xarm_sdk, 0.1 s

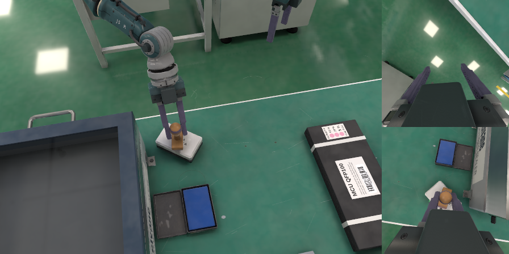R 193 -446 85, 38 -32 -87, -64 -77 0, 29. L 241 -5 112, 0 0 -100, 0 -100 0, 80. Camera 473 -721 753, -33 39 -86, 81 58 -5
right.set_servo_cartesian([192.6, -445.5, 84.7, 179.8, -30.0, -39.9])
right.set_gripper_position(311)
left.set_servo_cartesian([241.4, -4.6, 112.0, 180.0, 0.0, 0.0])
left.set_gripper_position(850)

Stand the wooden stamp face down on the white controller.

right.set_servo_cartesian([192.1, -444.9, 82.7, 179.8, -29.9, -39.9])
right.set_gripper_position(641)
left.set_servo_cartesian([241.3, -4.3, 112.1, 180.0, 0.0, 0.0])
